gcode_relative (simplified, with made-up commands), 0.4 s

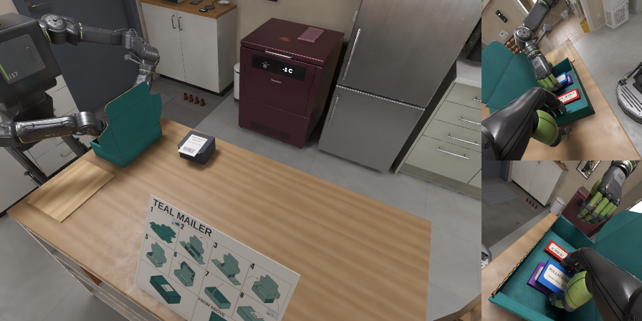R 504 28 895, -1 1 -100, 0 100 1, 50, tips 15 14 124, 21 79 125, 5 79 125, -12 78 121, -28 90 109. L 468 227 969, -2 0 -100, -18 98 0, 30, tips 15 -24 125, 21 -69 126, 4 -69 125, -13 -70 122, -28 -72 109. Base. Camera 1353 -508 1702, -32 63 -71, 88 47 3

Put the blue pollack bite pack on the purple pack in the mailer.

T1 G91 G1 X-0.4 Y0.0 Z-8.8 A0.0 B0.0 C0.0 S34.8
T1 M100 (thumb) 0.9 0.3 0.0
T2 G91 G1 X-0.2 Y0.3 Z0.0 A0.0 B0.0 C0.0 S29.5
